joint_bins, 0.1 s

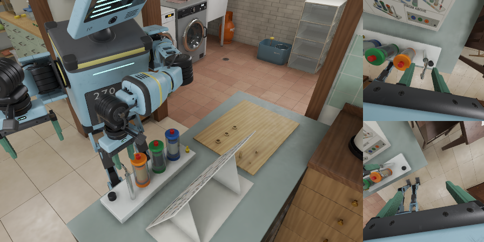R joints 131 65 -83 113 -69 111 -127, 391 -331 1184, 0 0 -100, 0 -100 0, 110. L joints 117 -10 -90 65 98 -92 90, 467 -126 1054, 0 0 -100, 25 -97 0, 43. Torso joints 465. Base. Camera 1023 -263 1650, -65 42 -63, 56 83 -2

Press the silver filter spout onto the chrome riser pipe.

128 128 128 128 128 128 128 255 132 137 132 146 131 125 138 176 128 128 128 128
